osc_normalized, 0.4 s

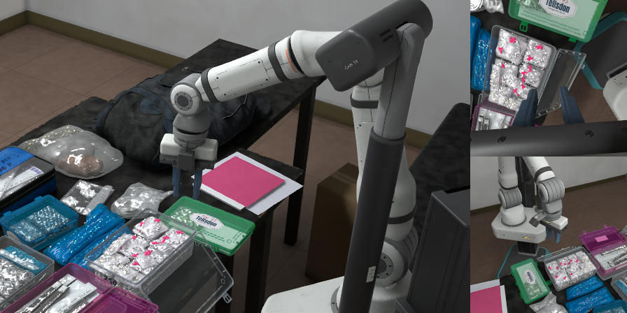R 357 299 962, -5 5 -100, -50 -87 -2, 30. Camera -838 752 1866, 76 -36 -54, -39 -92 6

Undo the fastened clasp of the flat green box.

[0.048, -0.380, -0.401, 0.017, 0.032, -0.368, 0.45]
